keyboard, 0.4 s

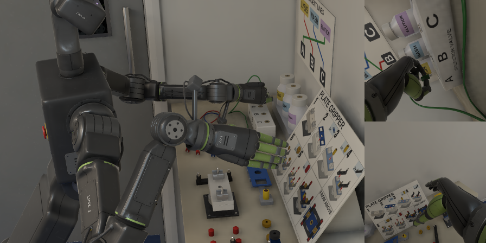R 129 623 1085, 50 54 68, 83 -5 -56, 96, tips 15 -12 123, 21 106 124, 4 106 125, -13 107 122, -28 104 102. L 232 882 1867, 36 34 87, -93 0 38, 2, tips 19 -34 107, 19 -58 108, 6 -45 63, -10 -43 56, -22 -42 51. Base. Camera 967, -3 46 89, 100 6 0

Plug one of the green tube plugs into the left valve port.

L> d1 f10 s1 l3 x2
